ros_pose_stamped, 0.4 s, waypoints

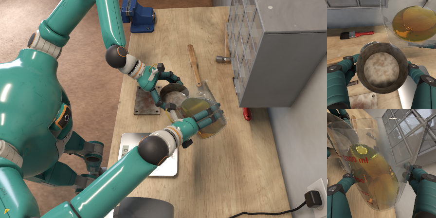R 667 -68 1091, 55 70 -45, 71 -12 70, 102, tips 0 -61 145, 12 58 147, -12 57 147. L 578 38 1048, 72 -15 -67, -20 -98 0, 94, tips 0 59 146, 12 -52 147, -12 -53 146. Camera 611 -464 1721, -8 55 -83, 100 4 -7
right_pose: {position: {x: 0.6673, y: -0.0678, z: 1.0913}, orientation: {x: -0.530, y: -0.665, z: -0.527, w: 0.003}}
right_gripper: {position: 0.1015}
right_thumb: {thumb_x: 0.0000, thumb_y: -0.0614, thumb_z: 0.1454}
right_index: {index_x: 0.0115, index_y: 0.0578, index_z: 0.1471}
right_middle: {middle_x: -0.0115, middle_y: 0.0566, middle_z: 0.1471}
left_pose: {position: {x: 0.5777, y: 0.0382, z: 1.0483}, orientation: {x: 0.911, y: -0.089, z: 0.401, w: 0.042}}
left_gripper: {position: 0.0941}
left_thumb: {thumb_x: 0.0000, thumb_y: 0.0587, thumb_z: 0.1456}
left_index: {index_x: 0.0115, index_y: -0.0523, index_z: 0.1466}
left_middle: {middle_x: -0.0115, middle_y: -0.0528, middle_z: 0.1464}

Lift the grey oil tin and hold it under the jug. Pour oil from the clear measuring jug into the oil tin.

right_pose: {position: {x: 0.6643, y: -0.0655, z: 1.1068}, orientation: {x: -0.505, y: -0.690, z: -0.517, w: -0.055}}
right_gripper: {position: 0.0867}
right_thumb: {thumb_x: 0.0000, thumb_y: -0.0305, thumb_z: 0.1451}
right_index: {index_x: 0.0115, index_y: 0.0349, index_z: 0.1479}
right_middle: {middle_x: -0.0115, middle_y: 0.0339, middle_z: 0.1477}
left_pose: {position: {x: 0.5772, y: 0.0383, z: 1.0488}, orientation: {x: 0.911, y: -0.089, z: 0.401, w: 0.042}}
left_gripper: {position: 0.0787}
left_thumb: {thumb_x: 0.0000, thumb_y: 0.0505, thumb_z: 0.1466}
left_index: {index_x: 0.0115, index_y: -0.0459, index_z: 0.1467}
left_middle: {middle_x: -0.0115, middle_y: -0.0454, middle_z: 0.1465}
